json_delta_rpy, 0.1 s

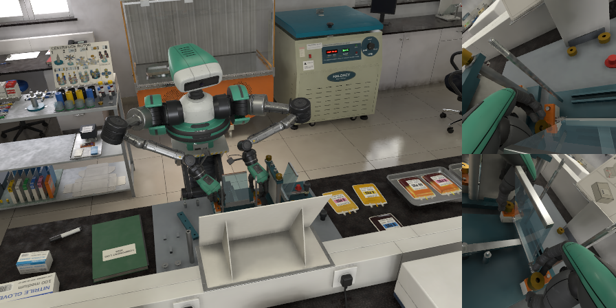R 416 8 85, -8 7 -99, 72 69 -1, 32, tips 15 23 124, 24 71 125, 7 70 125, -10 41 66, -22 39 60. L 417 194 89, -7 -5 -100, -86 -50 8, 32, tips 15 -23 125, 24 -70 125, 7 -70 125, -10 -40 66, -21 -39 59. Base. Camera 1816 -171 1187, -84 15 -52, 21 98 -4

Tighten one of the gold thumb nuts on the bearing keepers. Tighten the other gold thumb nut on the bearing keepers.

{"right": {"position": {"x": 0.1, "y": 0.3, "z": 0.5}, "rotation": {"roll": 0.3, "pitch": 0.2, "yaw": 0.4}}}
